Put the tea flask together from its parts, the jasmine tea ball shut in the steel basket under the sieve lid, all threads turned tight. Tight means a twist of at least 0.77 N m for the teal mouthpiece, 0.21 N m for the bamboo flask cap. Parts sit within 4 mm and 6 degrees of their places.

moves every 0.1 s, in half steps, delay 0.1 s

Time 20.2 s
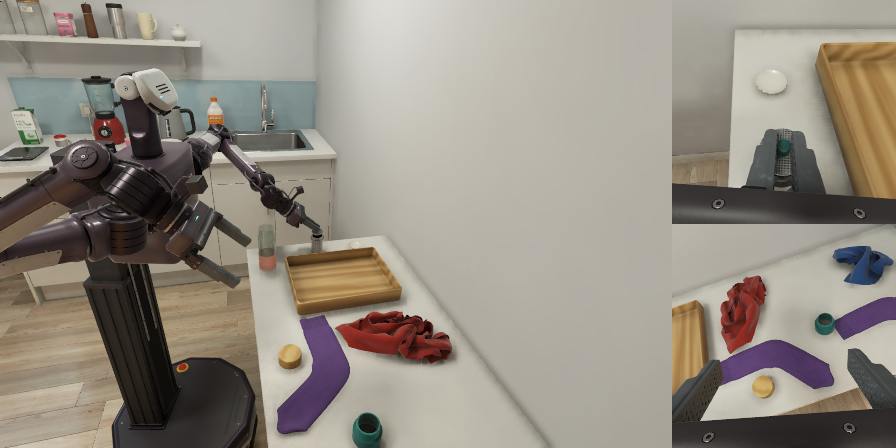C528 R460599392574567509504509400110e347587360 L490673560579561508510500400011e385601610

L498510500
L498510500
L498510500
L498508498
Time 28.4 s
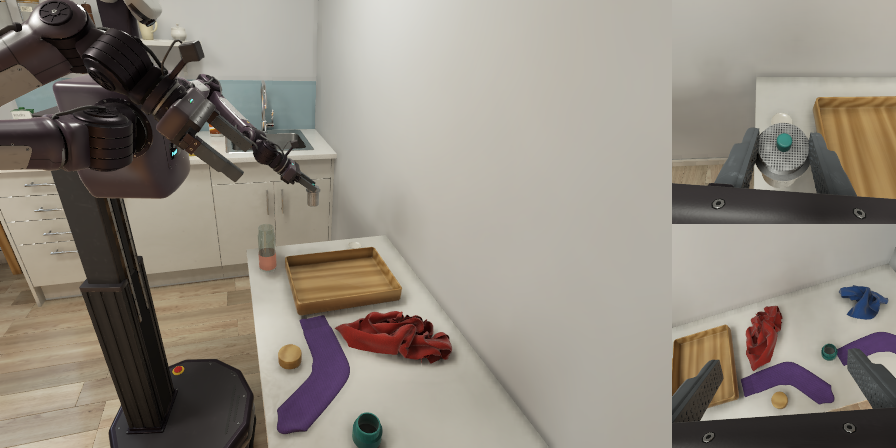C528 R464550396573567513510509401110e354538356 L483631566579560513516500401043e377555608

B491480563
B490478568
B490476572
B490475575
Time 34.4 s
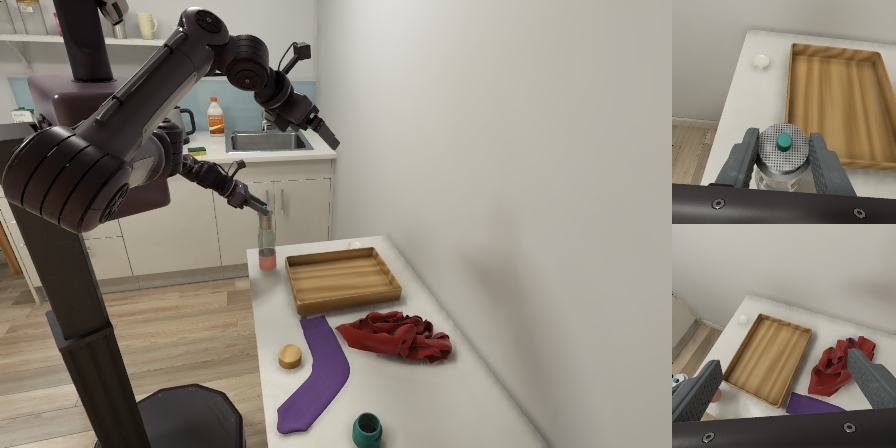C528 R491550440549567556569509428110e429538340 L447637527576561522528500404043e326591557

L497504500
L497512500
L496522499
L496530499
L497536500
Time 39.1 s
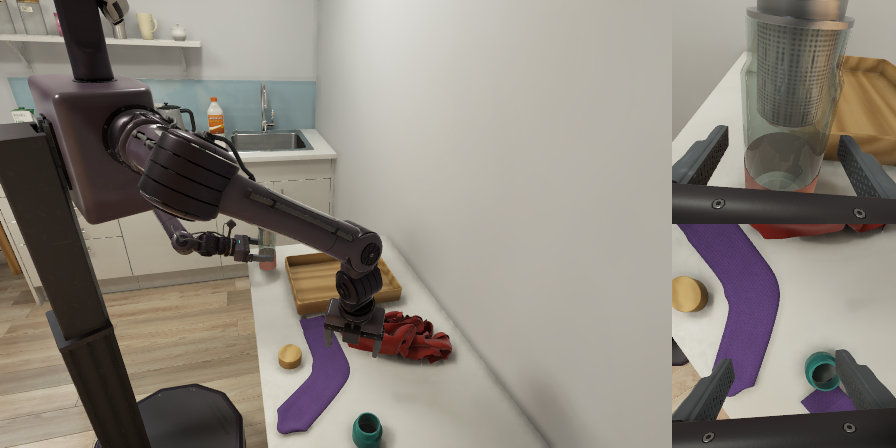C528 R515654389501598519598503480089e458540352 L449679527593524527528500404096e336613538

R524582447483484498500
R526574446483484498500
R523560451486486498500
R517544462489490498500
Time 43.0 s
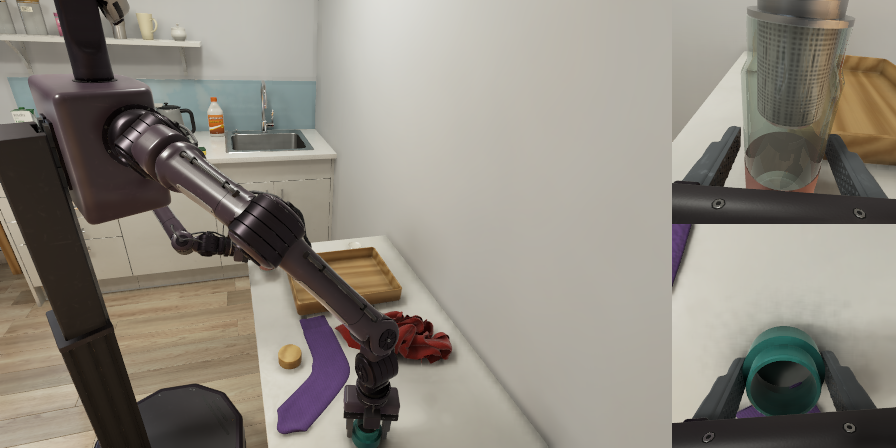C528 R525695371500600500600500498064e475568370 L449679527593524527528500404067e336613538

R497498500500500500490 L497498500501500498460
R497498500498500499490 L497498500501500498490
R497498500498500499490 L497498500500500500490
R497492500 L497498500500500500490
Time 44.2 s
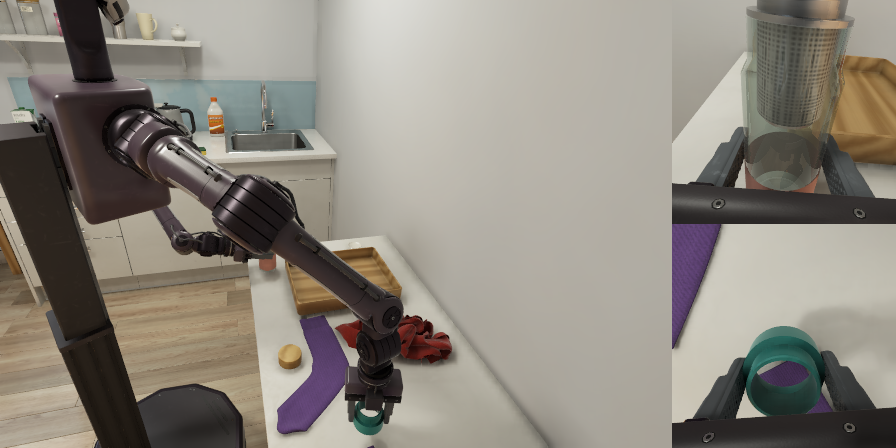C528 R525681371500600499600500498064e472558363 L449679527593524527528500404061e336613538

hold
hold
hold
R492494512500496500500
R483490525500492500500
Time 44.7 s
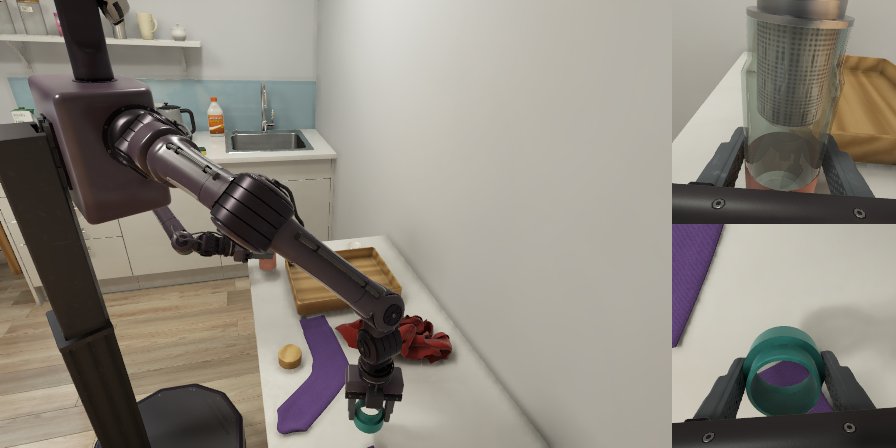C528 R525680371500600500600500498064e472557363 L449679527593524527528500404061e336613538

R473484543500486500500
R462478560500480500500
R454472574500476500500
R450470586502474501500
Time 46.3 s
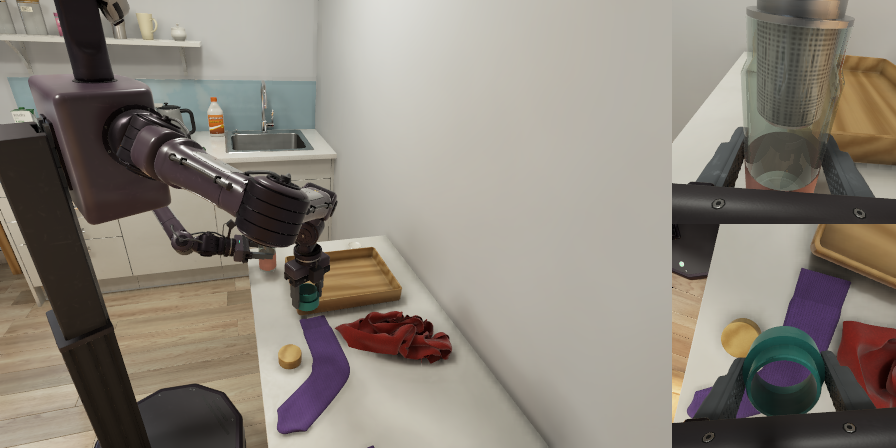C528 R486658440500600500573500568064e478561372 L449679527593524527528500404061e336613538

R446472590500472500500e540516588
R446470590500470500500e541498599
R449468590500470500500e536484608
R446470590500472500500e530472616
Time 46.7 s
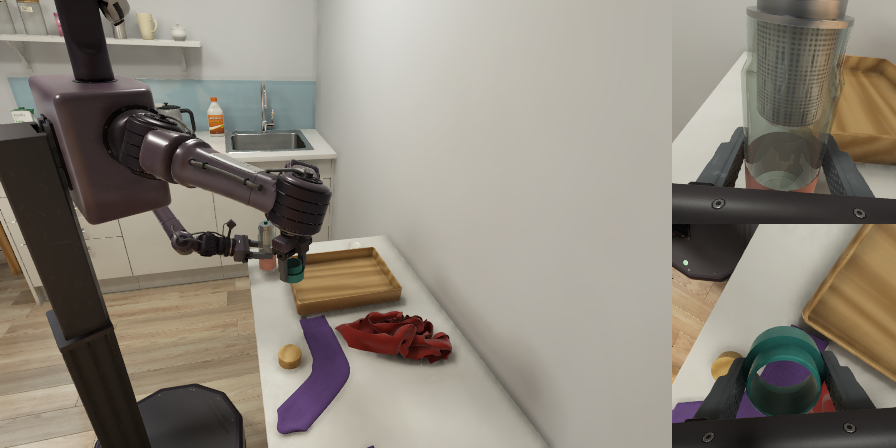C528 R474651460500600500556500583064e487564391 L449679527593524527528500404061e336613538

R447470589500472500500e520462620
R447470589500472500500e510452620
R447468589500472500500e499442621
R449470590500470500500e486436617
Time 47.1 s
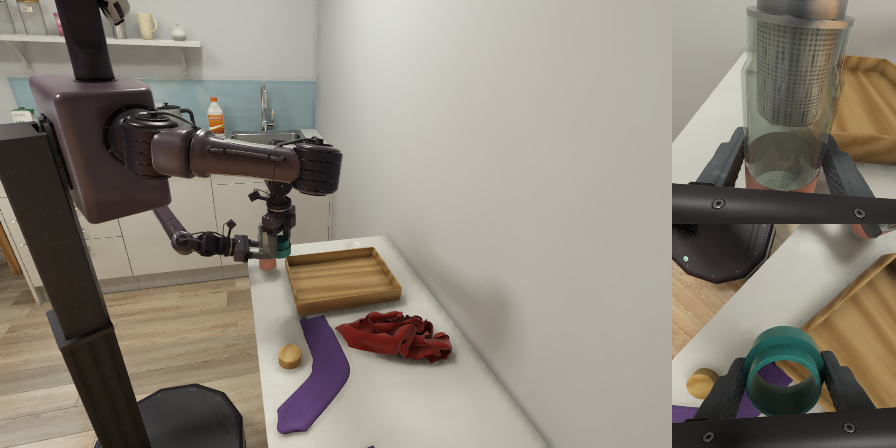C528 R463645480500600500536500593064e491556417 L449679527593524527528500404061e336613537

R450476592502470501500e472432616 Le506500502
R454482593502472501500e461436606
R462490596503472500500e452466604
R469500594501472498500e452496593
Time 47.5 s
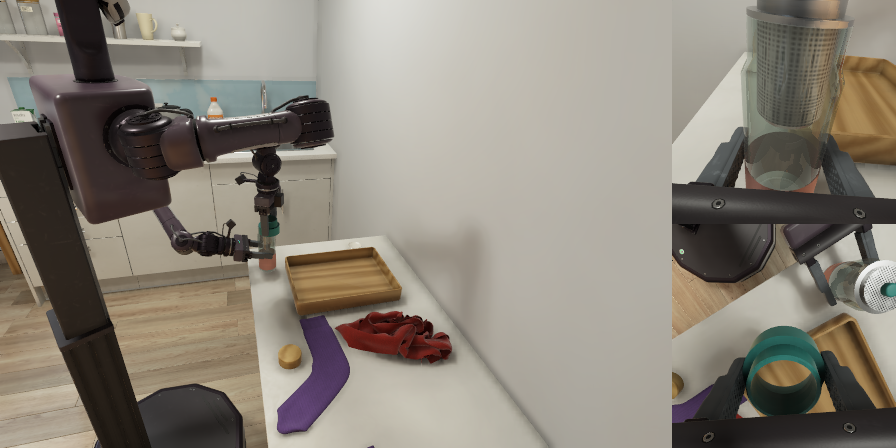C528 R452640501499600499515501599064e485541442 L449678528593524527528500404061e336613538

R475506590502474501500e452506580
R479512580502476501500
R484516558503482500500
R488520535501490498500
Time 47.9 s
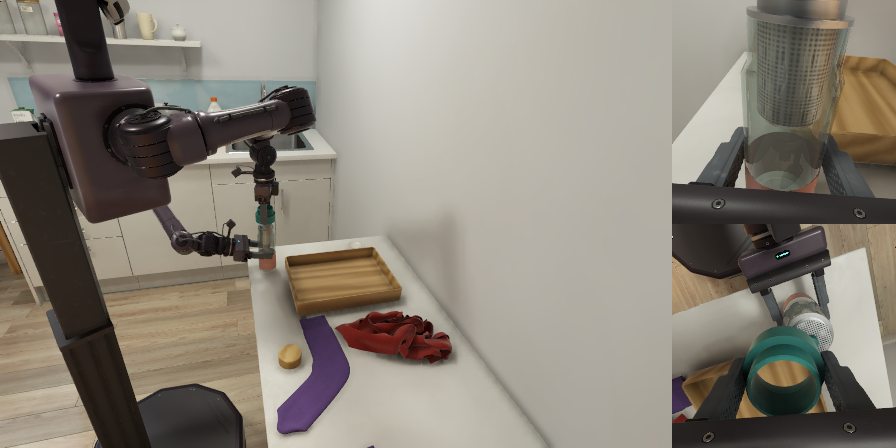C528 R446642522499600499494501600064e474541460 L449679528593524527528500404061e336612538

R495522515
R499522502502498501500
R500522497
R503518497
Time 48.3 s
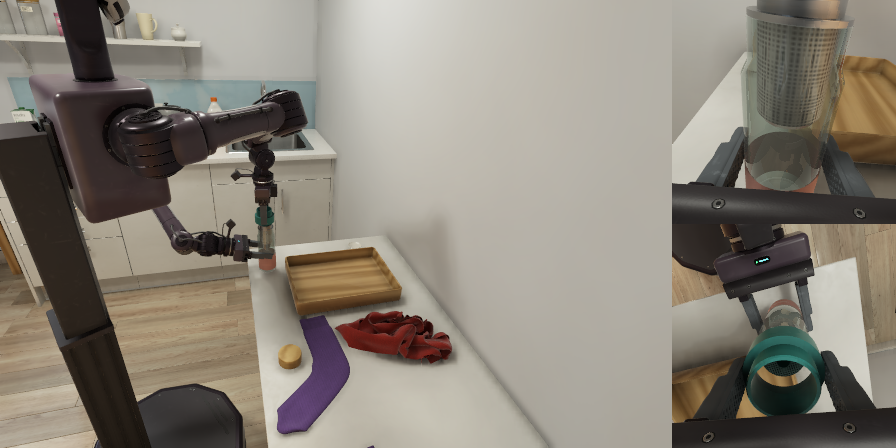C528 R445647527499600500489500599064e471544465 L449679528593524527528500404061e336612538

R500514497
R498508496
R498502496
hold
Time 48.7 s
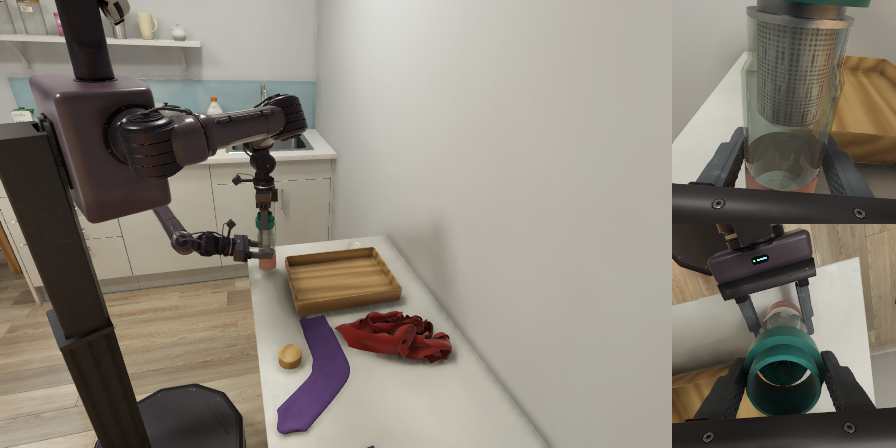C528 R445650527499600500489500599064e470547466 L449679528593524527528500404061e336612538

R500498497
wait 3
R501500496
R502500494
hold
hold
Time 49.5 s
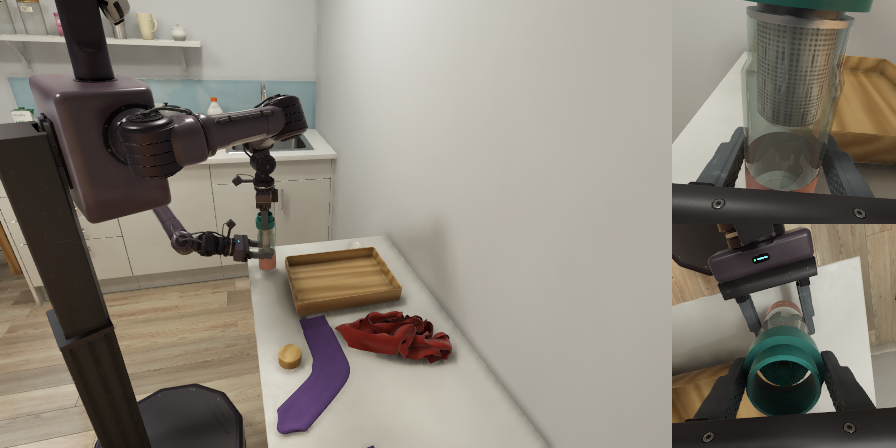C528 R445651527499600500489500599064e471547465 L449679528593524527528500404061e336612538

hold
R497498497
R497500497500500497500
R497502497
R497506497
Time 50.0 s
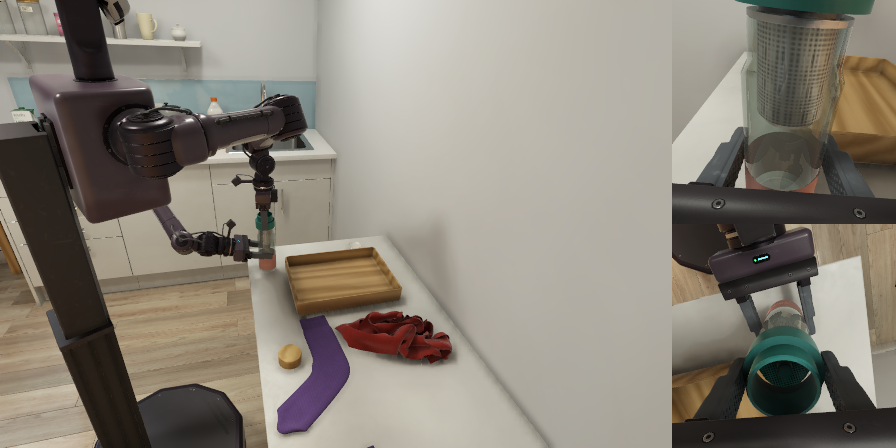C528 R445651526500600500489500599064e470547466 L449679528593524527528500404061e336612538

R500508497
R500508497
R498510496 L500498497
R500498497 L500498497500500500500
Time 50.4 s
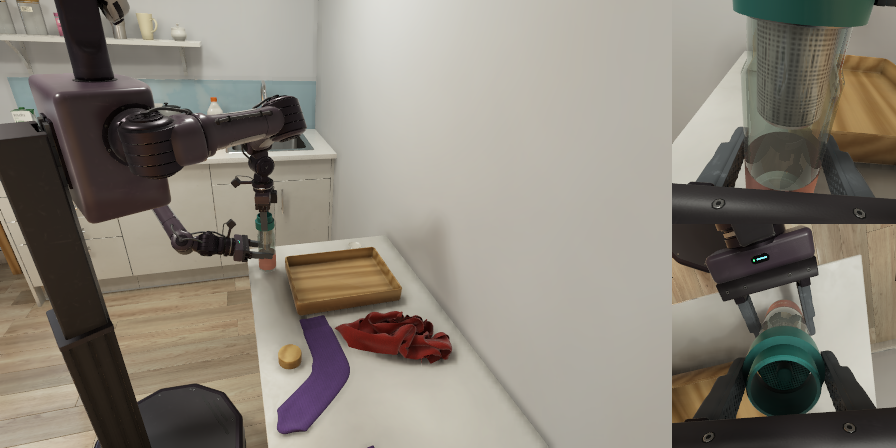C528 R445652527501600500489500599064e470547466 L449679528593525527528500404061e337612538

hold
hold
hold
hold
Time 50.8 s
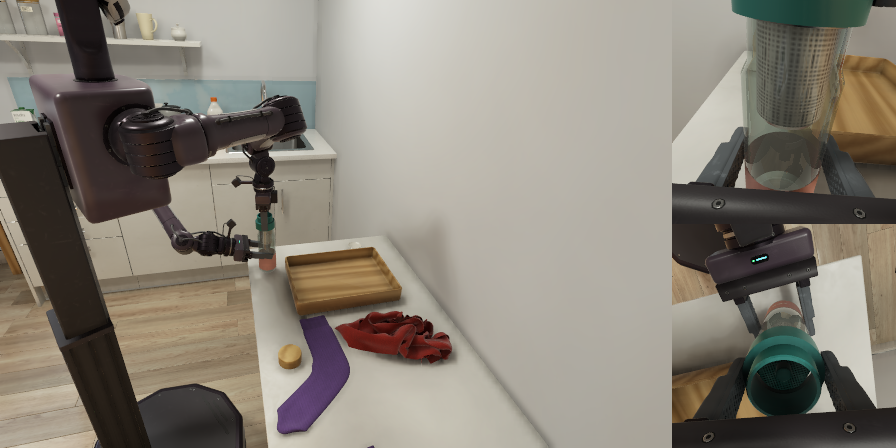C528 R445652527500600500489500599064e470547466 L449679528593525527528500404061e336612538

hold
hold
R501496496502500501500
hold
R501500496
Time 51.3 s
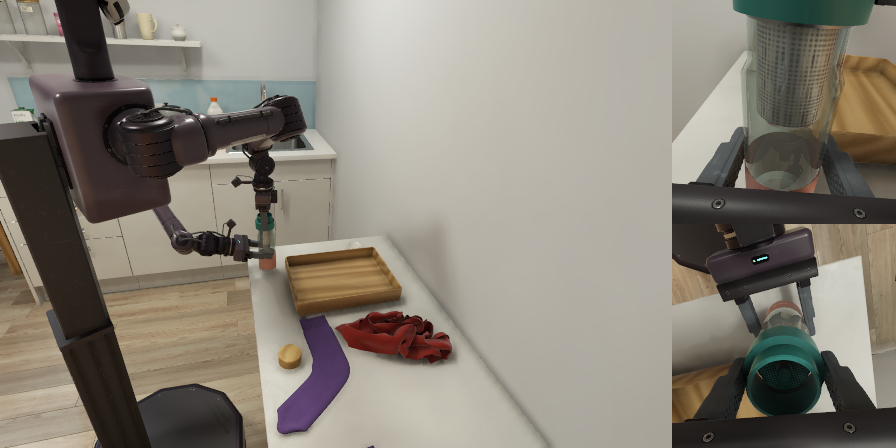C528 R445651527500600500489500599064e470547466 L449679528593525527528500404061e336612538

R498504496
R500506497
R498508499
R497510497
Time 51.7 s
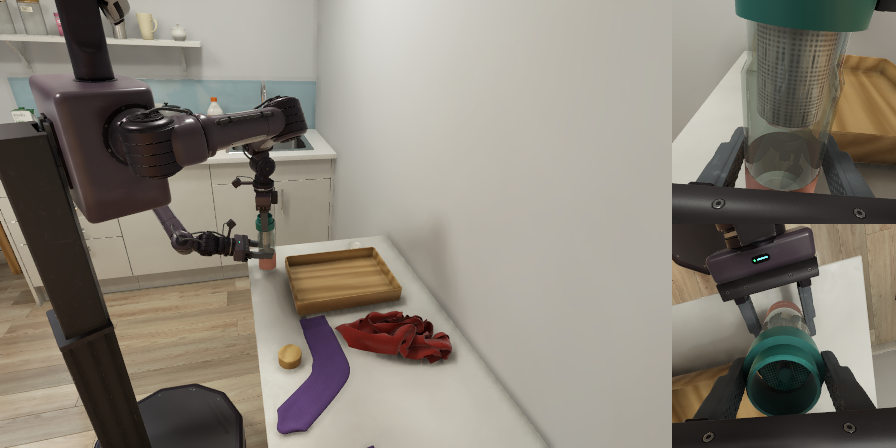C528 R445652526500600500489500599064e470548466 L449679528593525527528500404061e336612538

R498510496
R498510496
R498510496
R498498496 L500498497
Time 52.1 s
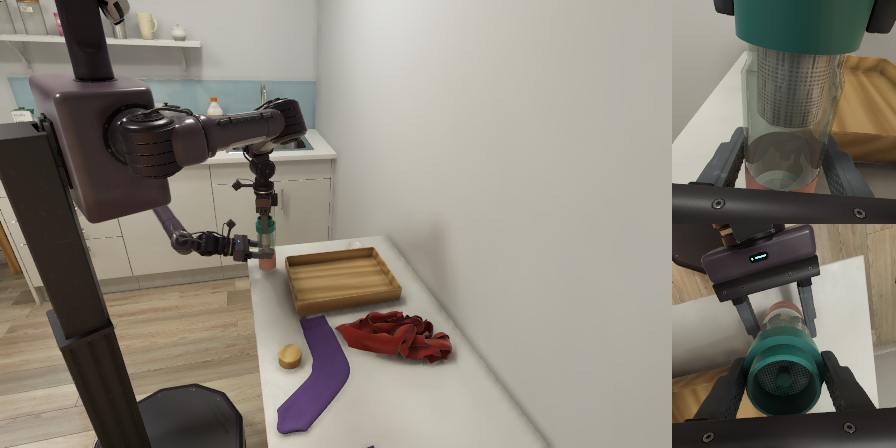C528 R445654527500600500489500599064e470549466 L449679528593525527528500404061e336612538

hold
L498498499500500500500
hold
hold
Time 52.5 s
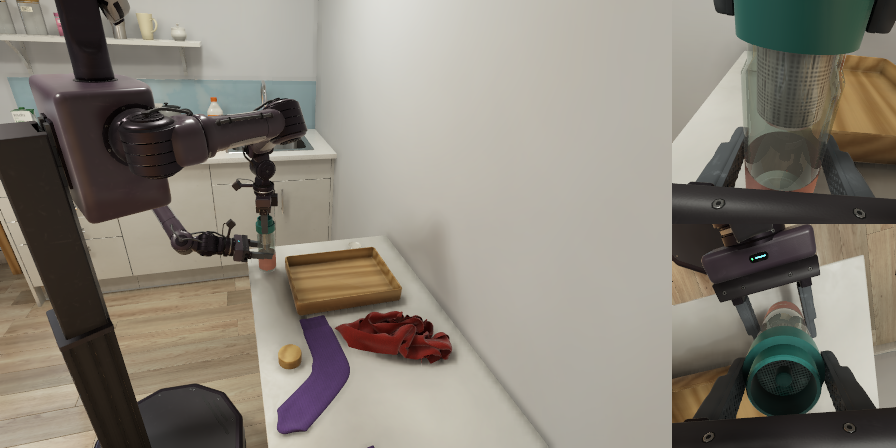C528 R445654526500600500489500599064e470549466 L449679527593525527528500404061e336612538

R500498497 L500498497
R500498497500512500500
R500500497500552500500
R500500497500588500500
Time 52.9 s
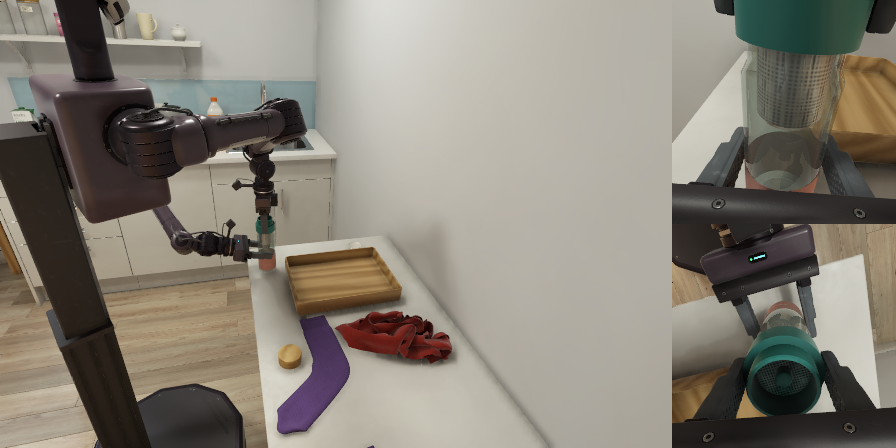C528 R445654526500600500493500600064e470549466 L449679527593524527528500404061e336612538

R500500497500600500500
R500502497500600500500
R500502497500600500500
R500502497500602500500
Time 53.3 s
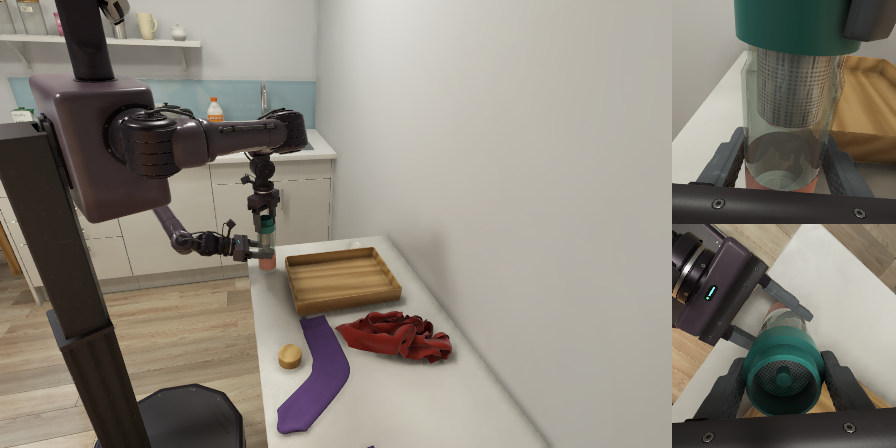C528 R445654526500600500560500580064e472555464 L449679527593525527528499404061e336612538

R500502497500602500500
R500502497500602500500e498512499
R500502497500602500500e497496503
R500502497500600500500e495498509
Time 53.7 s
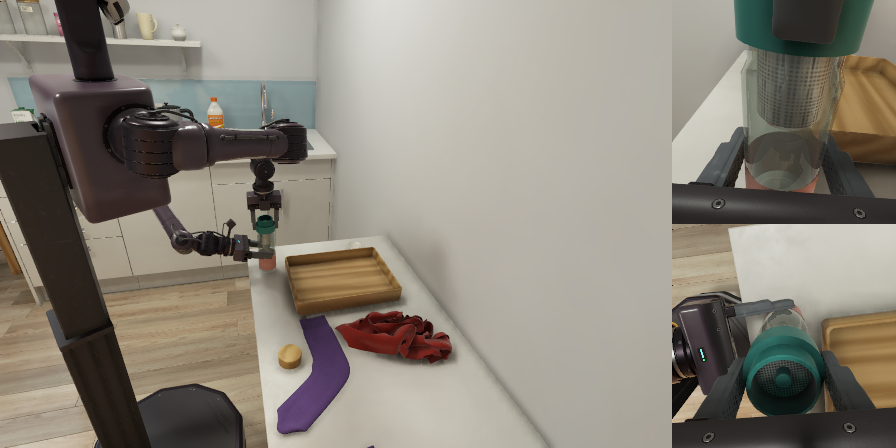C528 R445655526500600500599500514064e472560463 L449679527593525527528500404061e336612538

R500502497498600499500e495504506
R500502497498602499500e496504502
R500502497500602500500e496500505
R500502497500602500500e496502505
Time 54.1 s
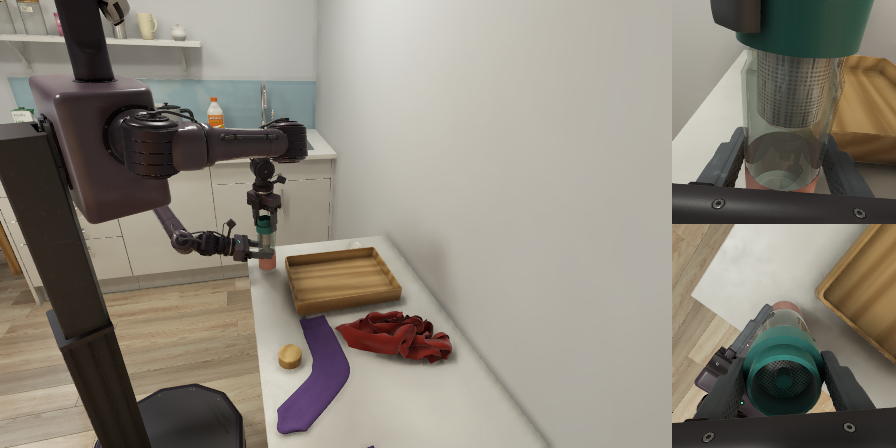C528 R445655526500600500580500440064e472560463 L449679527593525527528500404061e336612538

R500502497500602500500e496502505 L498498499
R500502497499600502500e495508506
R500502497499600502500e496502505
R500502497500602500500e496502505
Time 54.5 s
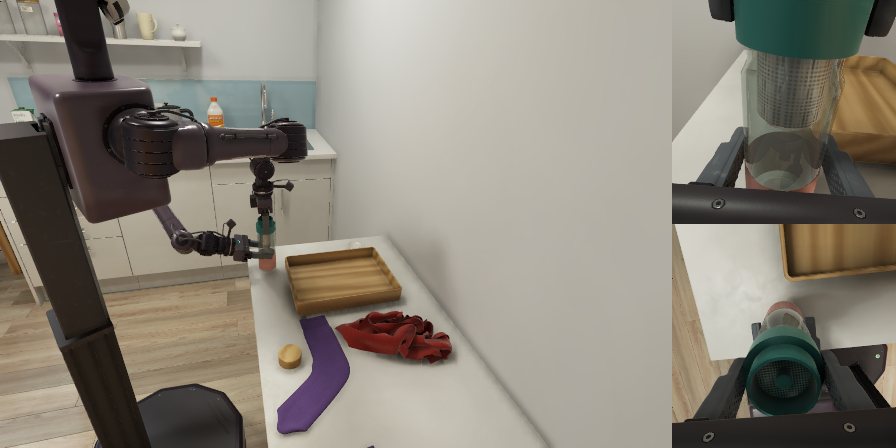C528 R445655527500600500516500401064e472560463 L449679527593525527528500404061e336612538

R500502497499602502500e496500505
R501502496499602502500e497504503
R500502494500600500500e499502502
R500502494500600500500e499506502
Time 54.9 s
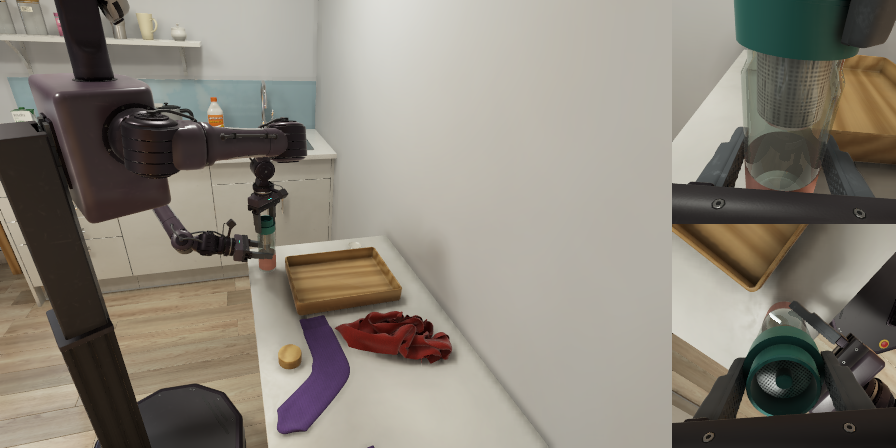C528 R445655527500600500441500419064e472560463 L449679527593525527528500404061e336612538

R500502497499602502500e498504499
R500502497499602502500e498506499
R498502496500602500500e497502503
R498502496500602500500
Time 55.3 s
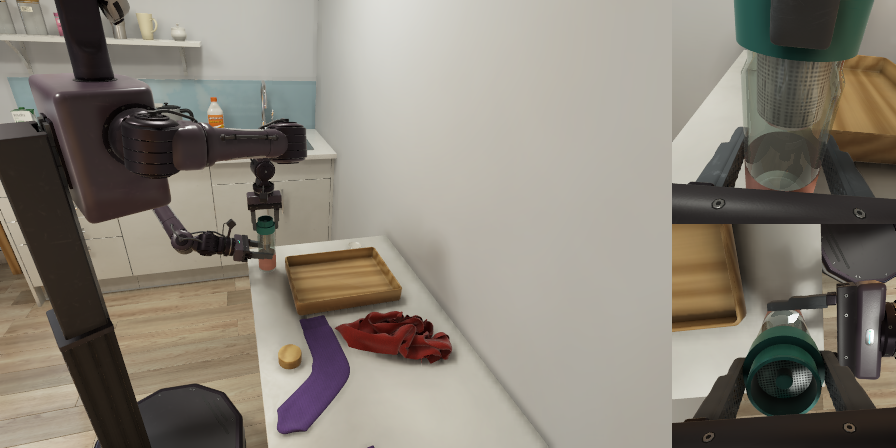C528 R445655527500600500401500484064e472561463 L449679527593525527528500404061e336612538

R498502496502600501500e501518496
R498502496502588501500
R500502497500550503500
hold
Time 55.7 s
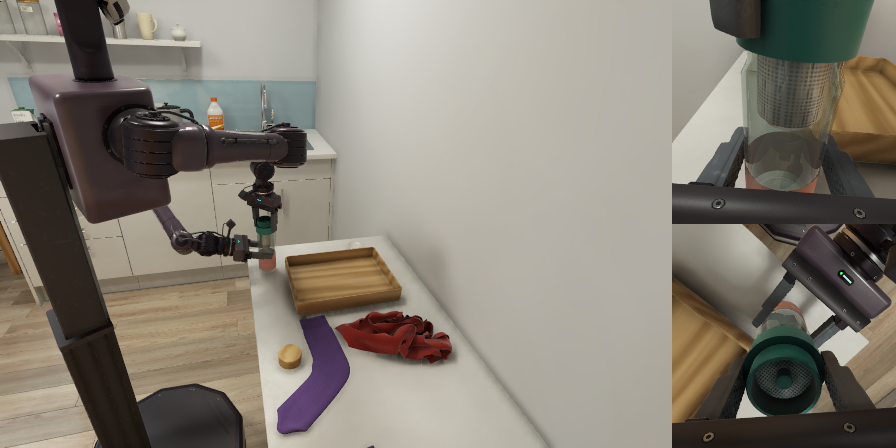C528 R445655526500600500416500555064e472563462 L449679527593524527528500404061e336612538

hold
R500498497500500500500
hold
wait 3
R500498497500500500511
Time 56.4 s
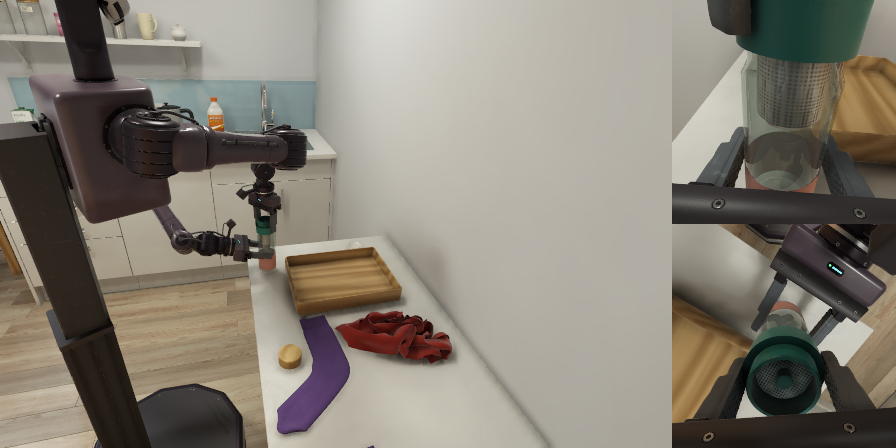C528 R445655527500600500420500560064e472564462 L449679527593525527528500404061e336612538

hold
hold
hold
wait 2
R497500497500476500500
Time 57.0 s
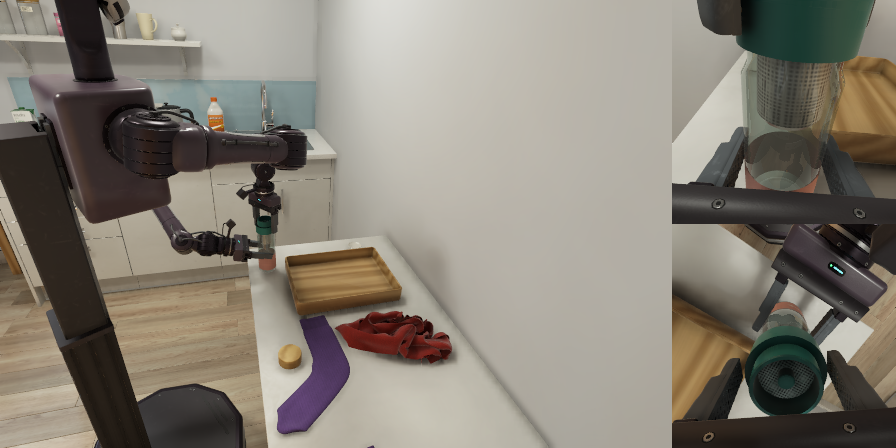C528 R445655527500600500420500560075e472564462 L449679528593525527528500404061e336612538

R497500497500436500500e495474512
R498500496500410500500e496456510
R498498496502402501500
R498498496500400500500
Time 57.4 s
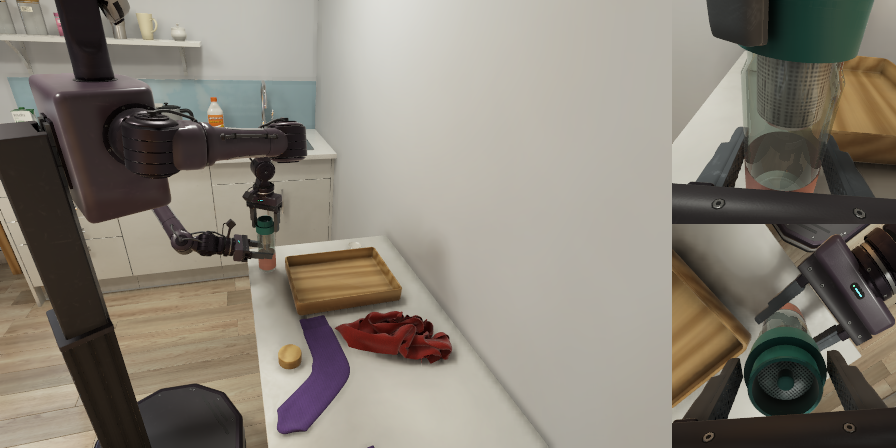C528 R445655527500600500403500523075e472559464 L449679528593524527528500404061e336612538

R500498497500400500500e490466515
R500498497500402500500
R500496497500402500500e493482508 Le503502500
R500498497500400500500
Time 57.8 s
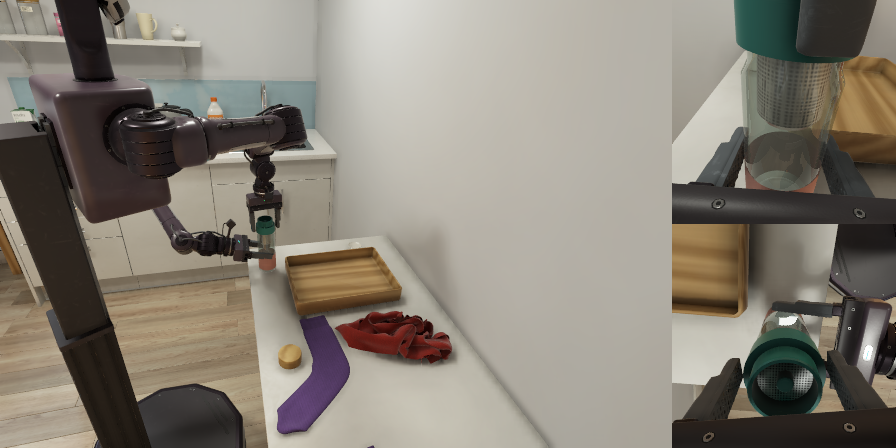C528 R445655527500600500414500449075e470552466 L449679528593525527528500404061e336612538

R500498497500400500500
R500498497500402500500
R500498497500402500500e483466514
R500498497500400500500
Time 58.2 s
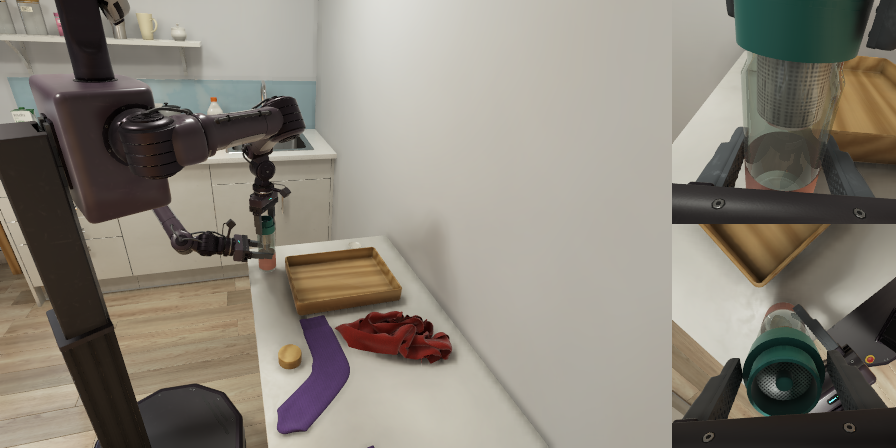C528 R445655527500600499474499403075e468547468 L449679528593525527528500404061e336612538

R500498497502400501500
R500498497502402501500
R500498497500402500500e493494505
R500498497500402500500e499504502
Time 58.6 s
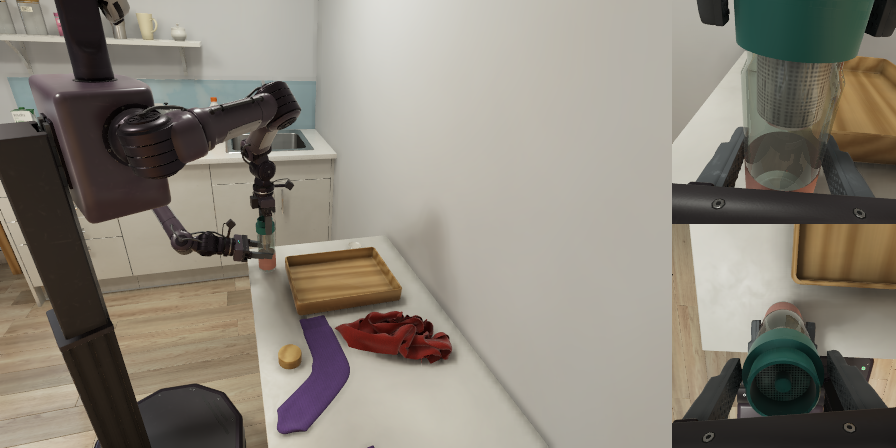C528 R445655527500600500548500412075e465540470 L449679528593524527528500404061e336612538

R500500497500402500500e500500500
R500498497500402500500e499500502
R498498496500402500500e504508498
R498500496500424500500
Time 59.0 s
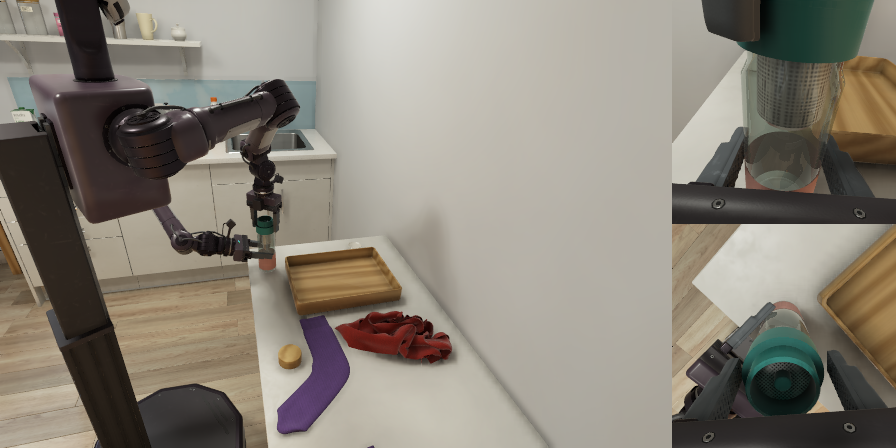C528 R445655527500600500595500470075e465540470 L449679528593525527528500404061e336612538

R500500497500464500500
hold
hold
R500498497502500501460
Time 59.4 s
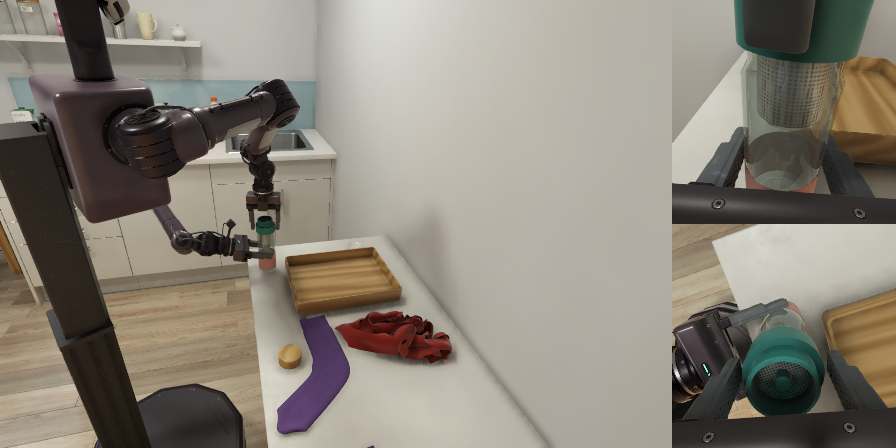C528 R445655527501600500600499505075e465540470 L449679528593525527528500404061e336612538

R500498497502500501460
R501498496500500500460
R500498497500500500460
R500498497500500500490
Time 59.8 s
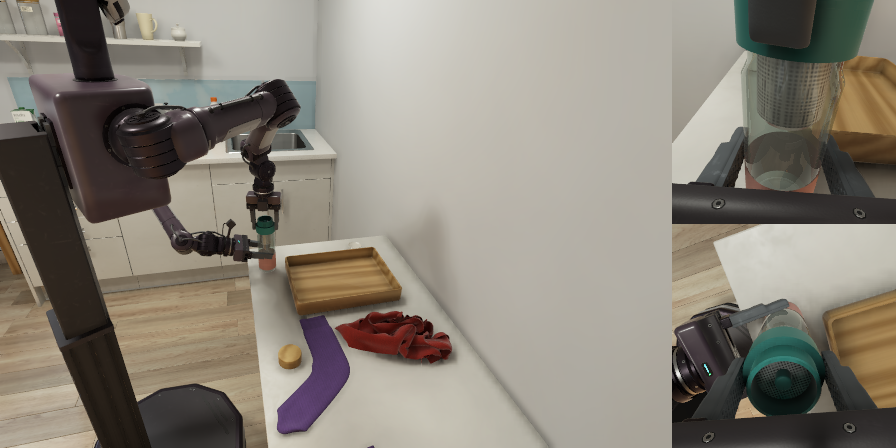C528 R445655527500600500600500505065e465540470 L449679528593525527528500404061e336612538

R500498497500500500490
R500498497500524500490
R500498497501564498500
R500500497500590500500
